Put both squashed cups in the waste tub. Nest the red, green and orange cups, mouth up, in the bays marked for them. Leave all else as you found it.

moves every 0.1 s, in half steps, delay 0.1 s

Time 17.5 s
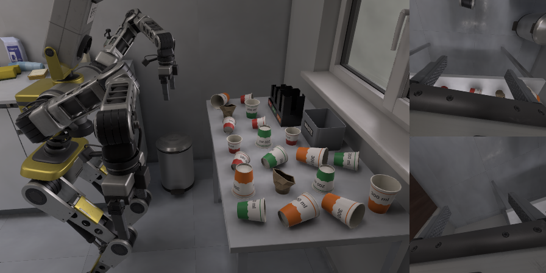C530 R454615371500600500513500599110e438565442 L457620550500600500512500599110e419556611

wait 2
L506500502500500497500
L516500503498498493500
L525498504496498486500
L535496505495498481500e485500509
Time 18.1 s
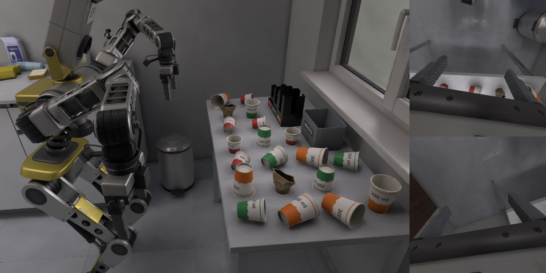C530 R454615371500600500513500599110e438565442 L459620550504600499512501599110e419556611

L543494507494498475500e482498509
L554488510493498471500e480500512
L561484513489498466500e476504517
L567478515490498461500e473506517
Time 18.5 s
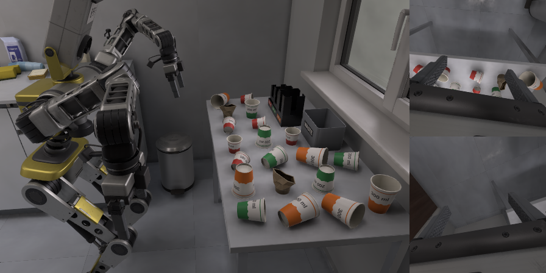C530 R454615371500600500513500599110e438565442 L471618552526596493511504599110e414556614

L570470515489500456500e472510519
L573460515489502453500e471512520
L573452515489506450500e470514522
L570444515490510446500e468518523
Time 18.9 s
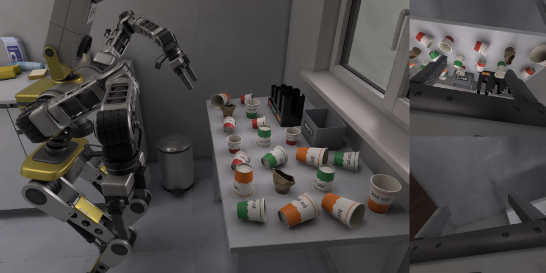C530 R454615371500600500513500599110e438565442 L486610556557581485515508599110e408559618

L564434513491514444500e466520524
L552426508492518443500e464524525
L542422503494522441500e468530523
L528420494495526442500e471532523
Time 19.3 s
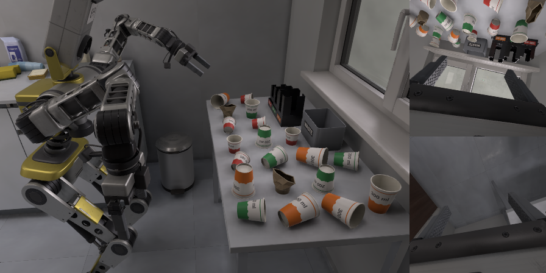C530 R454615371500600500513500599110e438565442 L497597557580554473528506596110e402562622

L511422486498532442500e474536523
L493426477501536442500e474540523
L477434468504540441500e478544521
L463438466508542442500e482548519
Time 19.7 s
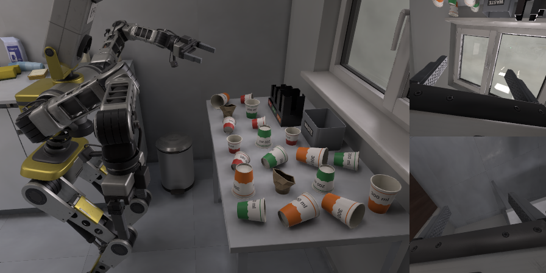C530 R454615372500600500513500599110e438565442 L498581554586518452550490586110e397569627

L451444466512542443500
L440458462517544444500
L431476458523546446500e498552512
L425496453527548450500e505550509
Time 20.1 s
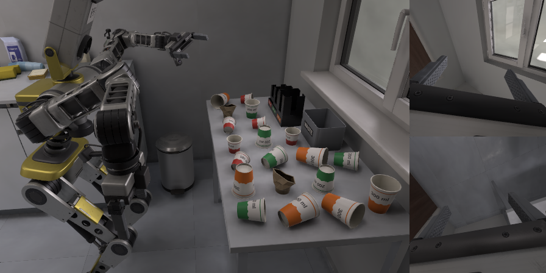C530 R454615371500600500513500599110e438565442 L485570545564490424564453560110e393583631

L422520450533548452500e512550507
L421540452536548455500e516546505
L421558455541548459500e524542502
L426576461547548461500
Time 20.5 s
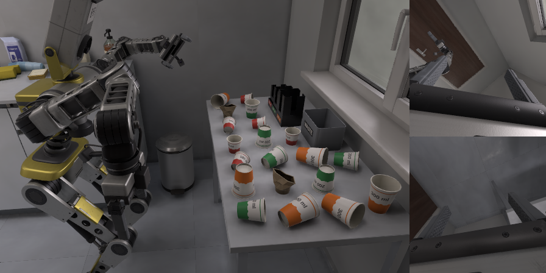C530 R454615372500600500513500599110e438565442 L468577534530497405558421521110e397592632

L434590470550546463500
L444598481553542466500e538532494
Re500496500 L455602492556540468500e537518492
L468604505559536471500e540510491
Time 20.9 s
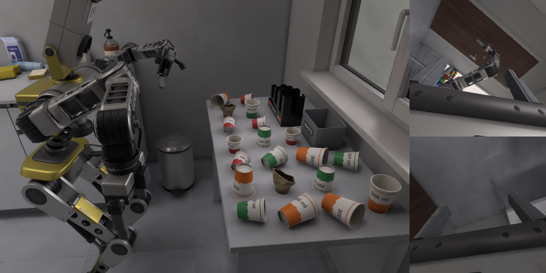C530 R454615371500600500513500599110e438564442 L456597530503529404535410474110e404599631

Re498500499 L481608518565534470500e544506487
L495598529564528472500e544500487
L506584538561524475500e540496488
L513572544559518478500e538492487
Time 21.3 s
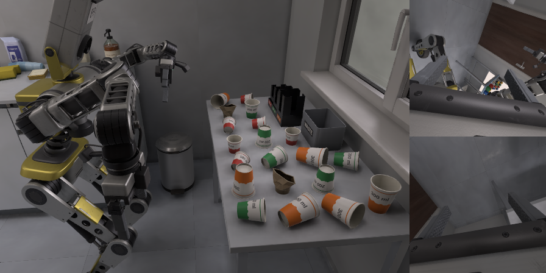C530 R454615371500600500513500599110e438564442 L453616534495565425510425434110e410599629

L521560550556514478500e533490488
L527546553553512479500e530492488
L530534552549508480500e528488487
Re500496500 L531524551545504482500e523486488
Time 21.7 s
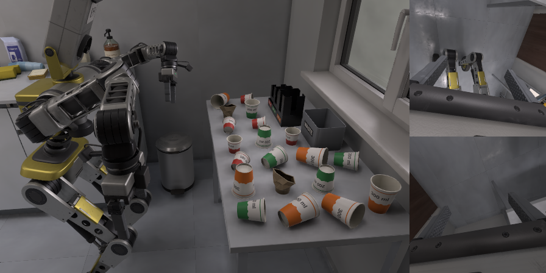C530 R454615371500600500513500599110e438564442 L459628546502592461491461408110e419597625

Re500506500 L530514549539502483500e519484489
L528506545535502485500e517484488
L526500538531500487500
L522498530524500489500
